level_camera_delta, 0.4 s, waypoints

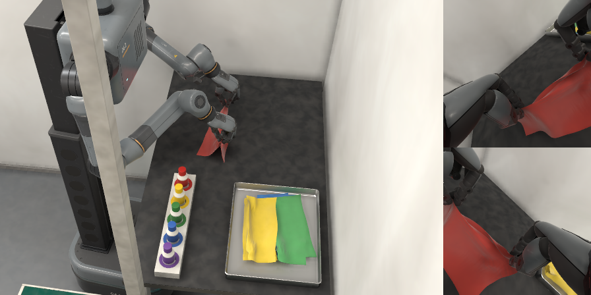R 40 1388 1320, 0 100 0, 100 0 4, 0, tips 17 33 123, 24 48 124, 6 48 124, -14 43 56. L 53 1386 1499, 0 100 -1, -99 0 14, 0, tips 16 -35 122, 24 -49 124, 6 -51 121, -14 -43 56. Base. Camera 1492, 2 74 68, 100 -2 0

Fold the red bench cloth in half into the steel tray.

R533477475499500499500t502525491i499486494m500489494r500498501 L532478475499497500500t504475490i499515493m500504498r500500500
